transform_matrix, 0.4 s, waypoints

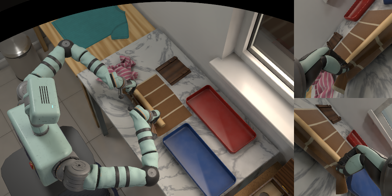R 539 -107 74, -5 0 -100, 100 0 -5, 0, tips 13 25 103, 18 35 103, 5 35 103. L 539 103 74, -6 0 -100, -100 0 6, 0, tips 12 -30 105, 16 -40 105, 5 -38 105. Base. Camera 102 -799 1694, 26 44 -86, 82 -57 -4
right matrix: 0.002 0.998 -0.055 0.539 1.000 -0.002 0.002 -0.107 0.002 -0.055 -0.998 0.074; gripper: 0.000; thumb: 0.013 0.025 0.103; index: 0.018 0.035 0.103; middle: 0.005 0.035 0.103
left matrix: -0.002 -0.998 -0.056 0.539 -1.000 0.002 0.005 0.103 -0.005 0.056 -0.998 0.074; gripper: 0.000; thumb: 0.012 -0.030 0.105; index: 0.016 -0.040 0.105; middle: 0.005 -0.038 0.105
base: 0.000 0.000 0.000

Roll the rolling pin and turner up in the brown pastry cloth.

right matrix: 0.003 0.964 -0.265 0.607 1.000 -0.003 -0.002 -0.108 -0.002 -0.265 -0.964 0.065; thumb: 0.014 0.038 0.099; index: 0.016 0.028 0.099; middle: 0.004 0.032 0.103
left matrix: -0.002 -0.964 -0.267 0.606 -1.000 0.001 0.005 0.103 -0.004 0.267 -0.964 0.065; thumb: 0.015 -0.051 0.097; index: 0.017 -0.028 0.100; middle: 0.004 -0.032 0.102
